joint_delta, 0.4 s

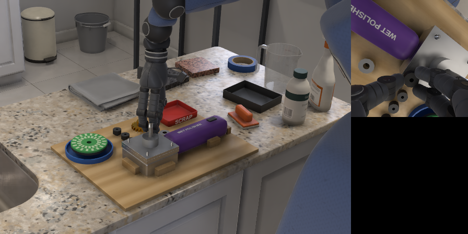R joints 125 24 -115 105 -67 34 52, 707 -28 1012, -10 11 -99, -49 86 14, 13, tips 0 -19 177, 15 17 179, -15 16 179. Torso joints 565. Base. Camera -369 880 1784, 65 -60 -47, -66 -75 4

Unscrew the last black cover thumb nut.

R518491472503530507072487t500503499i500493498m500500499 B500500500
